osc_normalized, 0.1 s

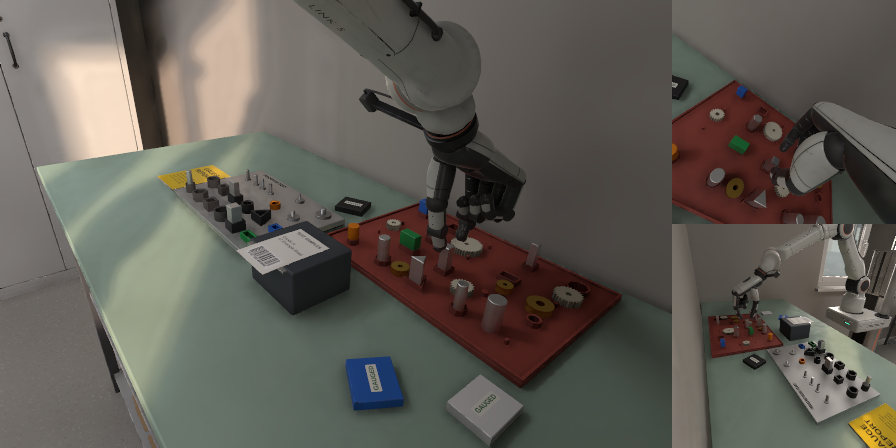R 794 8 80, -1 0 -100, 100 -2 -1, 17, tips 22 39 177, 22 94 179, 9 61 105, -14 57 94, -31 56 85. Base. Camera 278 -319 394, 57 68 -46, 78 -63 3

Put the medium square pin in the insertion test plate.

[-0.003, 0.005, -0.039, 0.000, 0.000, 0.000, 0.85, 0.001, 0.017, 0.000, 0.001, -0.022, 0.001, 0.000, 0.000, 0.000, 0.000, 0.000, 0.000, 0.000, 0.000, 0.000, 0.000, 0.000, 0.000]
